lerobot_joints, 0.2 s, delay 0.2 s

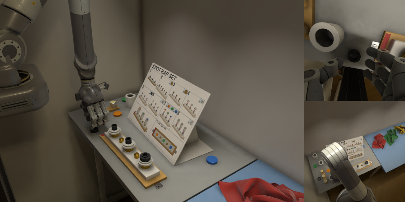R joints -21 39 1 142 26 -2 72, 343 113 58, 0 0 -100, 24 -97 0, 50, tips 0 -38 176, 30 35 178, 0 36 178, -30 35 178. Torso joints 869. Camera 76 -922 664, 43 78 -45, 87 -49 -2
{"j1.pos": -21.3, "j2.pos": 39.4, "j3.pos": 0.7, "j4.pos": 142.0, "j5.pos": 26.4, "j6.pos": -1.8, "j7.pos": 72.4, "grip.pos": 33, "thumb_x.pos": 0.0, "thumb_y.pos": -37.6, "thumb_z.pos": 175.6, "index_x.pos": 30.3, "index_y.pos": 35.5, "index_z.pos": 177.6, "middle_x.pos": 0.0, "middle_y.pos": 35.7, "middle_z.pos": 177.7, "ring_x.pos": -30.3, "ring_y.pos": 35.0, "ring_z.pos": 177.9, "t1.pos": 869.1}

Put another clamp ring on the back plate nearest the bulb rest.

{"j1.pos": -18.9, "j2.pos": 44.5, "j3.pos": 3.1, "j4.pos": 140.5, "j5.pos": 27.1, "j6.pos": -6.3, "j7.pos": 73.3, "grip.pos": 33, "thumb_x.pos": 0.0, "thumb_y.pos": -38.0, "thumb_z.pos": 175.7, "index_x.pos": 30.3, "index_y.pos": 35.0, "index_z.pos": 178.4, "middle_x.pos": 0.0, "middle_y.pos": 35.8, "middle_z.pos": 177.7, "ring_x.pos": -30.3, "ring_y.pos": 34.2, "ring_z.pos": 177.4, "t1.pos": 869.2}
